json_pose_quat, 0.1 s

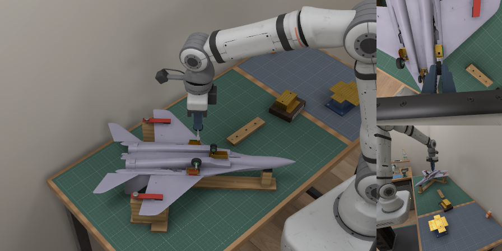R 432 271 190, -1 -1 -100, 79 -62 0, 8. Camera -315 817 1131, 57 -40 -72, -57 -82 0
{"arm": {"position": [0.432, 0.271, 0.190], "rotation": [0.001, 0.899, 0.439, -0.006], "gripper": 0.008}}

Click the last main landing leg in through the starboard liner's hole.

{"arm": {"position": [0.432, 0.272, 0.189], "rotation": [0.004, 0.899, 0.439, -0.004], "gripper": 0.000}}
